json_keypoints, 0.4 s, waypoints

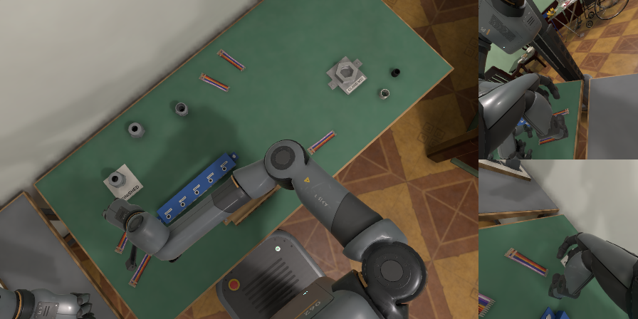R 528 175 39, 1 0 -100, 91 41 1, 19, tips 17 22 107, 26 71 109, 6 44 74, -13 40 67. L 407 358 167, 0 0 -100, 77 64 0, 20, tips 17 -21 108, 26 -71 109, 6 -44 75, -13 -40 66. Camera 317 -59 1057, 14 -11 -98, -62 -78 -1
{"right": {"points": [526.3, 175.2, 159.4, 510.1, 167.1, 39.2, 545.5, 183.0, 39.6], "thumb": [16.9, 22.2, 107.3], "index": [26.2, 70.8, 108.9], "middle": [5.6, 44.1, 74.5], "ring": [-13.1, 40.5, 66.8]}, "left": {"points": [407.6, 357.5, 287.5, 422.7, 370.6, 167.5, 392.1, 345.0, 167.5], "thumb": [17.0, -21.0, 107.7], "index": [26.2, -71.0, 109.3], "middle": [5.6, -43.7, 74.8], "ring": [-13.1, -40.2, 66.4]}}

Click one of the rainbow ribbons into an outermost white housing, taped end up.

{"right": {"points": [527.3, 181.6, 148.0, 509.6, 174.8, 27.9, 546.4, 187.3, 28.1], "thumb": [17.0, 22.0, 107.3], "index": [26.0, 70.9, 108.8], "middle": [5.6, 44.1, 74.6], "ring": [-13.3, 40.5, 66.5]}, "left": {"points": [407.7, 357.2, 287.7, 422.9, 370.2, 167.7, 392.2, 344.6, 167.7], "thumb": [17.0, -20.9, 107.8], "index": [25.7, -71.2, 109.4], "middle": [5.6, -43.8, 75.3], "ring": [-13.2, -40.2, 66.5]}}
